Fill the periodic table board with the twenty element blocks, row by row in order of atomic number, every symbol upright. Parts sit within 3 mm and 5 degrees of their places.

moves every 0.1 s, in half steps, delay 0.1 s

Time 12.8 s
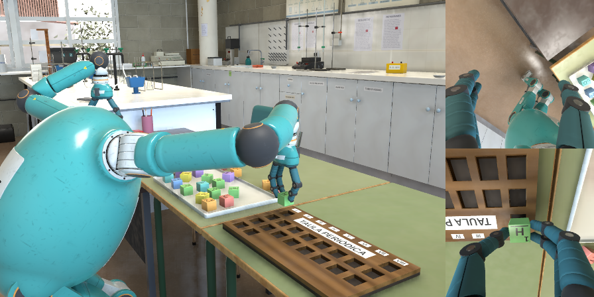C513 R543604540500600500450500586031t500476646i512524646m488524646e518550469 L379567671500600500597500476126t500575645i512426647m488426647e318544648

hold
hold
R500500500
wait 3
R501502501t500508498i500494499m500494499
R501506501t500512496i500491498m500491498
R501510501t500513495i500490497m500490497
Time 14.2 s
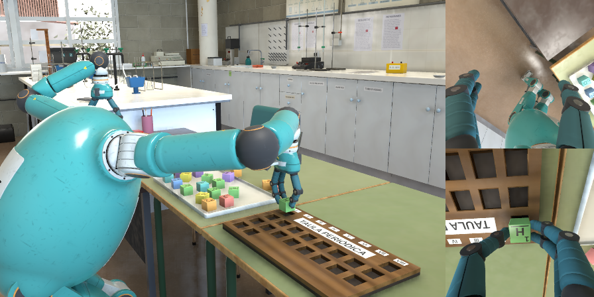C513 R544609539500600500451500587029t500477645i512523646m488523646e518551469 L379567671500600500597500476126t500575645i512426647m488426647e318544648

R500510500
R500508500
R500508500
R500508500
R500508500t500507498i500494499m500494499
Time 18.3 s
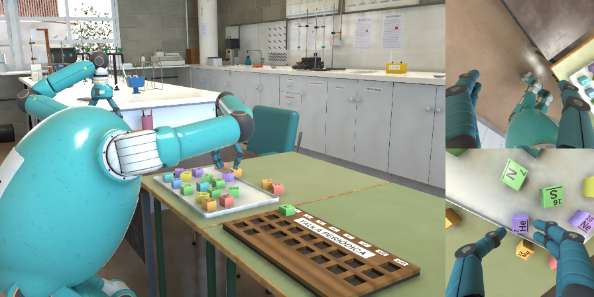C513 R502607633500600500411500546044t500469646i512530647m488530647e511556559 L380567671500600500597500476126t500575645i512426647m488426647e318544648

hold
R500500500
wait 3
R500510500
R501520499
R501530499
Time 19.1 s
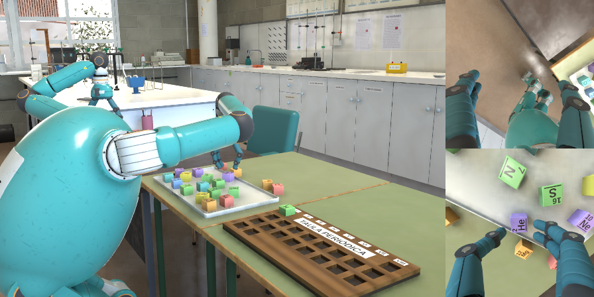C513 R502607633500600500411500546044t500469646i512530647m488530647e511557559 L379567671500600500597500476126t500575645i512426647m488426647e318544648

R503534500t500501500i500499500m500499500
R501530501t500504499i500497499m500497499
R500520500t500504500i500496500m500496500
R500510500t500505500i500495500m500495500
R500504500t500505500i500495500m500495500
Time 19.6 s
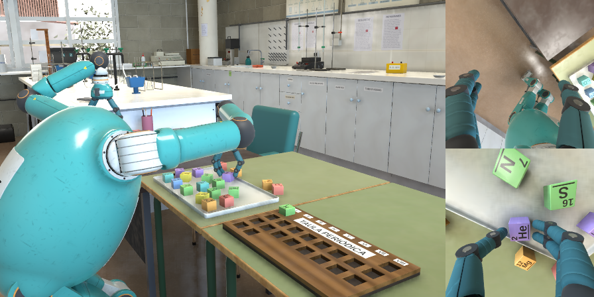C513 R502615633500600500411500546038t500472645i512527647m488528647e511561559 L379567671500600500597500476126t500575645i512426647m488426647e318544648

Rt500505500i500495500m500495500
Rt500501500i500499500m500499500
Rt500504499i500497499m500497499
hold
Rt500505499i500496499m500496499
hold
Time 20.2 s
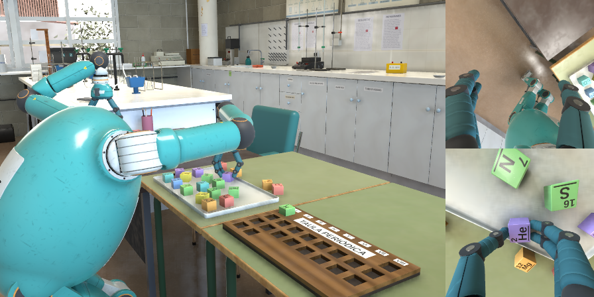C513 R502615633500600500411500546031t500476645i512524646m488524646e511561559 L379567671500600500597500476126t500575645i512426647m488426647e318544648

hold
R500498500
R500494500
R500488500
R500482500
R500474500
R500466500
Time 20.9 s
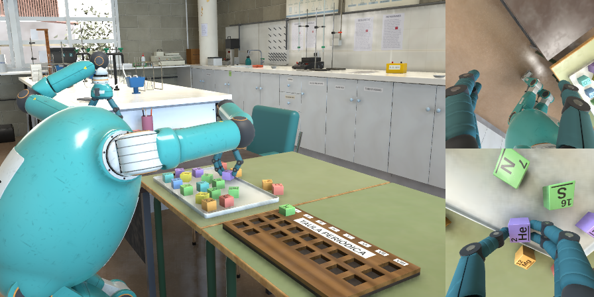C513 R502613633500600500411500546031t500476646i512524646m488524646e511560559 L379567671500600500597500476126t500575645i512426647m488426647e318544648

R501460499
R504460493500502500500
R511464477500516500500
R522468457499536501500e526480461
R536478432499562501500e541486437
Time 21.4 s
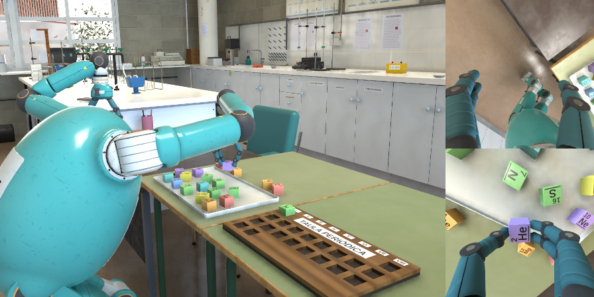C513 R503603631500600500414500550031t500476646i512524646m488524646e512555557 L379567671500600500597500476126t500575645i512426647m488426647e318544648

R547488409500586500500e551494416
R556496390500600500500e555500389
R563500380500608500500e549502378
R564502376499610501500e537498375
R564498376499610501500
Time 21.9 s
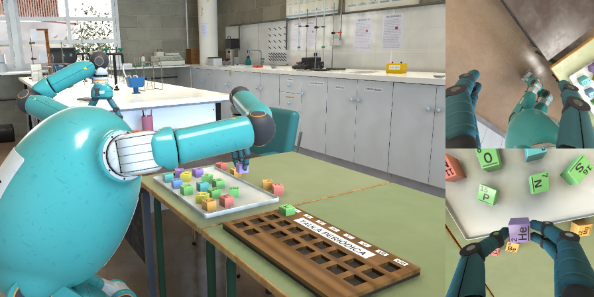C513 R516600605500600500475500597031t500476646i512524646m488524646e525554532 L379568671500600500597500476126t500575645i512426647m488426647e318544648

R563498374500610500500
R564502373500612500500
R566502374501612501500
R564500376500610503500
R563500374499610501500e473482390
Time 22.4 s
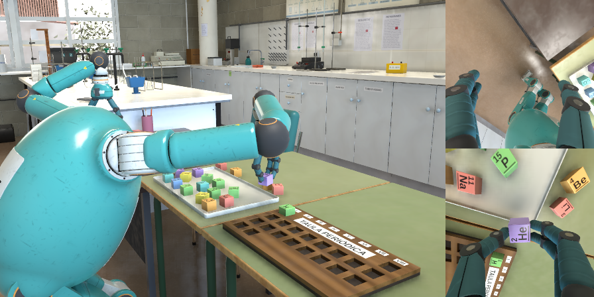C513 R533600571500600501571499571031t500476646i512524646m488524646e528552497 L380567671500600500597500476126t500575645i512426647m488426647e318544648

R564500376500610500500e466476400
R564498376500610500500
R563500374500610500500
R563500374500610500500
R564500376500610500500
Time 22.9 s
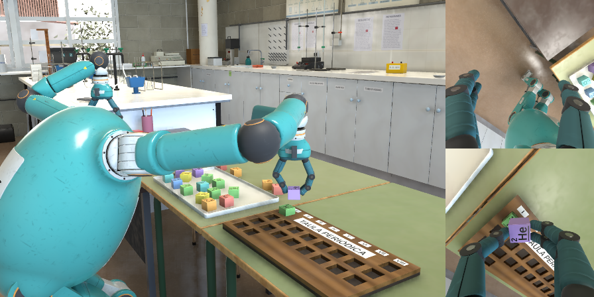C513 R551600537500600500597500475031t500476646i512524646m488524646e518548470 L379567671500600500597500476126t500575645i512426647m488426647e318544648

R564500376500610500500
R564500376500610500500
R564500376500608500500
R564500376500608500500
R563502374500610500500
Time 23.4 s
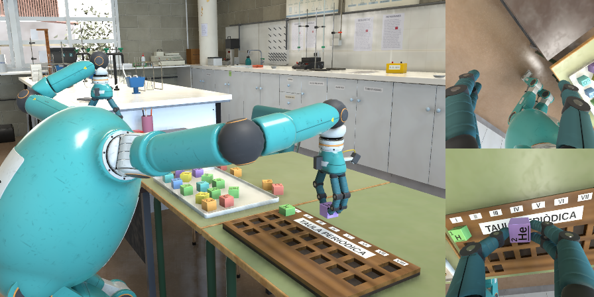C513 R568600503500600500529500404031t500476646i512524646m488524646e509545458 L379567671500600500597500476126t500575645i512426647m488426647e318544648

R563504377500610500500
R560512383500608500500
R555522394499602501500e522512524
R545526416497584500500
R536526440499564499500
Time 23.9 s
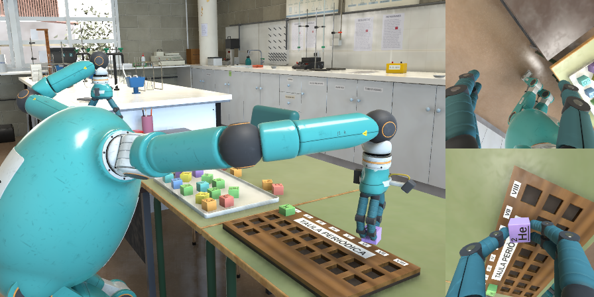C513 R584602470499600501434500425031t500476646i512524646m488524646e511547459 L379567671500600500597500476126t500575645i512426647m488426647e318544648

R521524464499538499500
R511518483499516499500
R504510496
R501506501
hold
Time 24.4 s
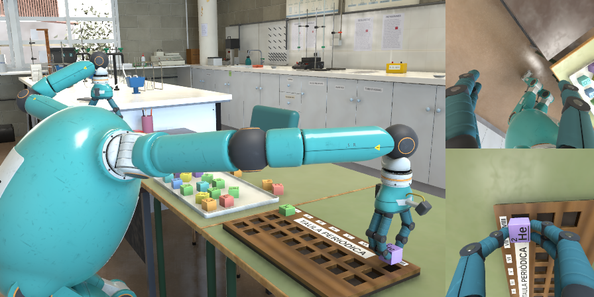C513 R589608461500600500413500450031t500476646i512524646m488524646e514551463 L380567671500600500597500476126t500575645i512426647m488426647e318544648

hold
hold
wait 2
R500502497500502500500t500508497i500495499m500495499
R499506496t500513496i500491498m500491498
R499508496500502500500t500514495m500490497
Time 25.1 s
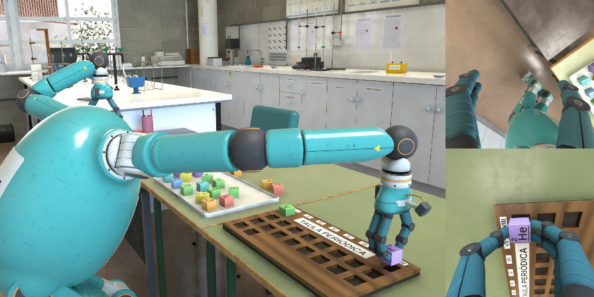C513 R589608461500600500413500451030t500477645i512524646m488524646e514551463 L379567671500600500597500476126t500575645i512426647m488426647e318544648

R500508497i500490497
R500508497
R500508500
R500506500
R500508500
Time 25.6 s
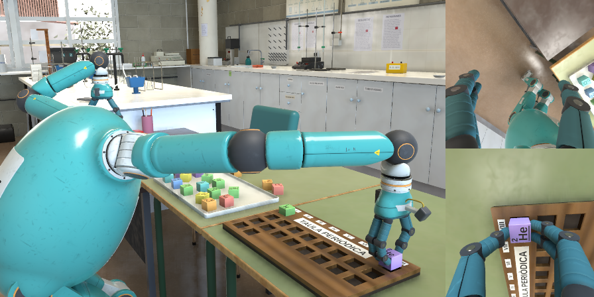C513 R589610460500600500413500451029t500477645i512523646m488523646e514551463 L380567671500600500597500476126t500575645i512426647m488426647e318544648

R500508500
R499508501
R500508500t500511497i500491498m500491498
R500508500t500510497i500492498m500492498
R500506500t500509497
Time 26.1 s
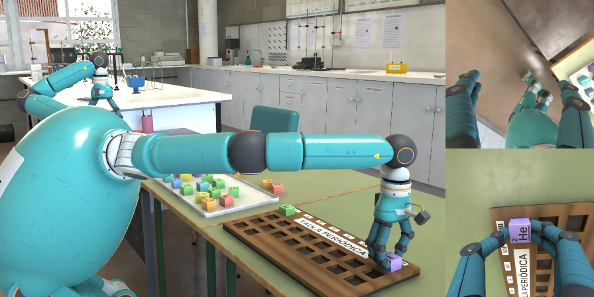C513 R589613460500600500413500451029t500477645i512523646m488523646e514552462 L379567671500600500597500476126t500575645i512426647m488426647e318544648

R500502500t500508497i500493498m500493498
Rt500508498i500494499m500494499
Rt500507498
Rt500508498
Rt500504499i500497499m500497499
Rt500500499i500500499m500500499
Rt500499500i500501500m500501500
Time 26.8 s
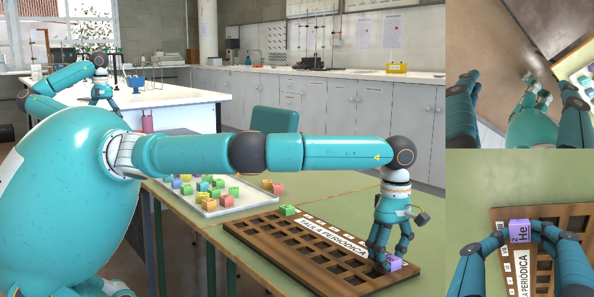C513 R589613460500600500413500451030t500476645i512524647m488524647e514552462 L379567671500600500597500476126t500575645i512426647m488426647e318544648

Rt500497500i500503500m500503500
Ri500503500m500503500
Rt500498500
Rt500498500m500501500
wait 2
Rt500499500
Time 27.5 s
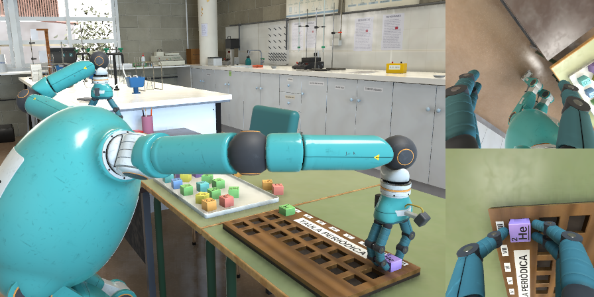C513 R589613460500600500413500451038t500472645i512527647m488527647e514552462 L379567671500600500597500476126t500575645i512426647m488426647e318544648

R500496500
R500488500
R500478500
R499468501
R495462511500496500500t500497500i500503500m500503500
R489462526500486500500
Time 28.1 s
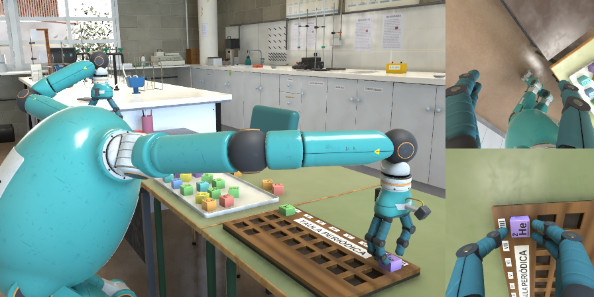C513 R589609460500600500413500451039t500471645i512527647m488527647e514551462 L380567671500600500597500476126t500575645i512426647m488426647e318544648

R484468548500472500500
R476478574500456500500
R469488595500444500500
R462496611500436500500
R460500619500432500500
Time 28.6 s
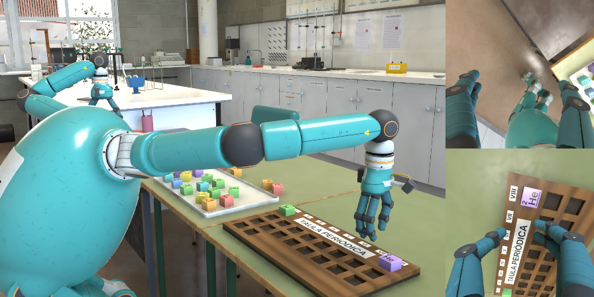C513 R584602476500600500432500426044t500469645i512530647m488530647e511547459 L379567671500600500597500476126t500575645i512426647m488426647e318544648

R460500622500430500500
R460500622500430500500e519502524
R460500622500432500500e523498534
R460498625501432501500
R460498625501432501500
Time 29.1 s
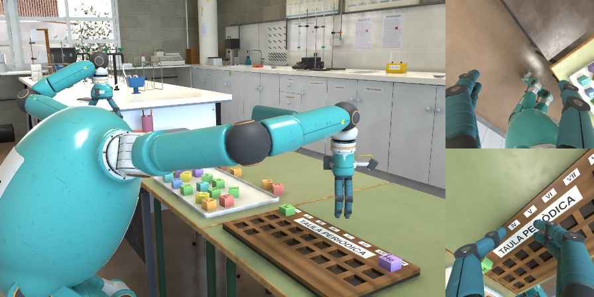C513 R573602509501600499490499400044t500469645i512530647m488530647e514547463 L379567671500600500597500476126t500575645i512426647m488426647e318544648

R460500622500432500500
R460500622500430500500
R460500622500430500500
R458500624500432500500
R460500622500432500500e527508587
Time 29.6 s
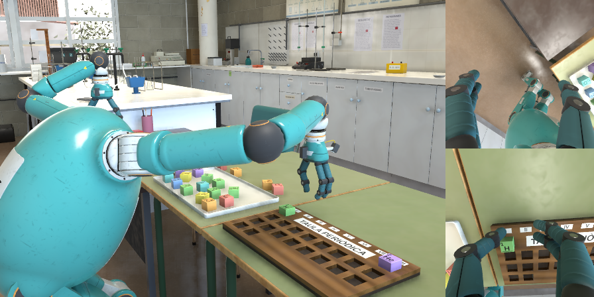C513 R562601543500600500553500415044t500469645i512530647m488530647e523550480 L379567671500600500597500476126t500575645i512426647m488426647e318544648

R460500622500432500500e523506594
R460504622500432500500e517506600
R460512622500432500500
R462514617500434500500
R465516605500436500500
